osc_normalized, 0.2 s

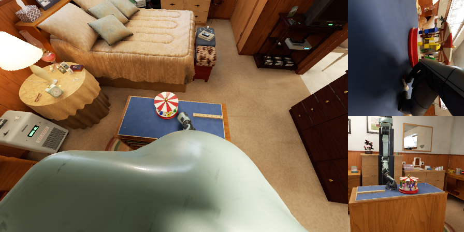R 579 98 776, 66 -23 -71, 34 94 1, 16, tips 22 32 129, 23 81 130, 8 53 90, -13 49 79. Base. Head 21 62. Camera 68 23 1727, 45 17 -88, 37 -93 0

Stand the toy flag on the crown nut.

[0.000, 0.000, 0.000, 0.000, 0.000, 0.000, 0.85, 0.003, 0.025, 0.000, 0.007, -0.026, -0.001, 0.000, 0.000, 0.000, 0.000, 0.000, 0.000, 0.000, 0.000, 0.000, 0.000, 0.000]
